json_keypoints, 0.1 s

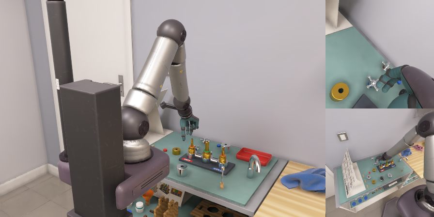R 564 95 133, -1 -1 -100, 98 21 -1, 61, tips 15 9 124, 23 85 125, 6 84 125, -10 40 65, -21 39 59. Base. Camera -608 -609 724, 77 56 -32, 58 -81 -1
{"arm": {"points": [565.6, 97.0, 252.6, 525.0, 86.9, 133.1, 603.8, 104.0, 132.1], "thumb": [15.3, 8.9, 124.5], "index": [23.4, 85.2, 125.4], "middle": [6.3, 84.0, 125.4], "ring": [-10.2, 40.5, 65.5], "little": [-21.5, 39.4, 59.3]}, "base": [0.0, 0.0, 0.000]}

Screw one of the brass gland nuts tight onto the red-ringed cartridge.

{"arm": {"points": [568.1, 130.6, 226.8, 536.2, 109.1, 106.9, 599.9, 150.8, 106.6], "thumb": [15.3, 11.3, 124.4], "index": [23.4, 83.2, 125.4], "middle": [6.3, 83.0, 125.4], "ring": [-10.3, 40.2, 66.0], "little": [-20.7, 39.3, 59.4]}}
